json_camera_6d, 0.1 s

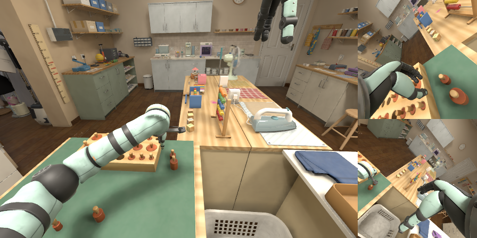R 147 -133 232, 3 86 50, 13 -50 86, 81, tips 13 -10 103, 18 89 104, 3 90 105. L -70 103 611, 2 86 51, 21 49 -84, 24, tips 12 -21 105, 20 -58 105, 5 -58 105. Base. Head 7 20. Camera 512, -2 -86 -50
{"right": {"position": [0.147, -0.133, 0.232], "rotation": [-0.992, -0.041, 0.122, 0.126, -0.502, 0.856], "gripper": 0.081, "thumb": [0.013, -0.010, 0.103], "index": [0.018, 0.089, 0.104], "middle": [0.003, 0.090, 0.105]}, "left": {"position": [-0.070, 0.103, 0.611], "rotation": [0.977, -0.122, 0.173, 0.211, 0.495, -0.843], "gripper": 0.024, "thumb": [0.012, -0.021, 0.105], "index": [0.020, -0.058, 0.105], "middle": [0.005, -0.058, 0.105]}, "base": [0.000, 0.000, 0.000], "head": [0.129, 0.354]}

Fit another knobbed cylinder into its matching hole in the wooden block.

{"right": {"position": [0.147, -0.133, 0.233], "rotation": [-0.992, -0.041, 0.122, 0.126, -0.503, 0.855], "gripper": 0.081, "thumb": [0.013, -0.010, 0.103], "index": [0.018, 0.089, 0.104], "middle": [0.003, 0.090, 0.105]}, "left": {"position": [-0.041, 0.118, 0.595], "rotation": [0.998, -0.047, 0.047, 0.064, 0.500, -0.864], "gripper": 0.024, "thumb": [0.012, -0.021, 0.105], "index": [0.020, -0.058, 0.105], "middle": [0.006, -0.058, 0.105]}, "base": [0.000, 0.000, 0.000], "head": [0.127, 0.355]}
